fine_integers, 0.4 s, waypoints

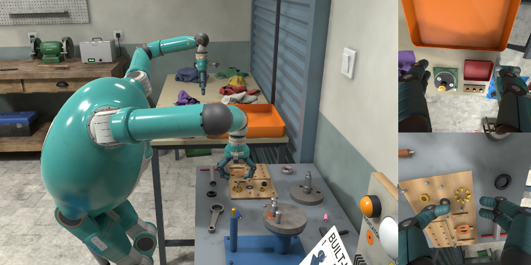R 473 -71 60, 0 1 -100, -99 10 0, 48, tips 0 -33 130, 12 32 131, -12 32 131. L 362 499 252, 1 -1 -100, 0 -100 1, 126, tips 0 75 145, 12 -74 147, -12 -74 147. Base. Camera 344 -1220 726, 0 92 -38, 100 -1 -2
47287,-7150,5985,-21035,23258,129,4798,0,-3308,12996,1152,3205,13073,-1152,3194,13078,36193,49905,25236,31365,29,146,12610,0,7514,14544,1152,-7407,14654,-1151,-7407,14654,0,0,0

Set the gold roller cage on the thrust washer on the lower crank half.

47781,-7413,1131,-21036,23250,132,4320,0,-3128,12888,1152,2888,13017,-1151,2939,13034,36214,49885,25225,31368,28,139,12610,0,7515,14544,1151,-7407,14654,-1151,-7407,14654,16,-18,0
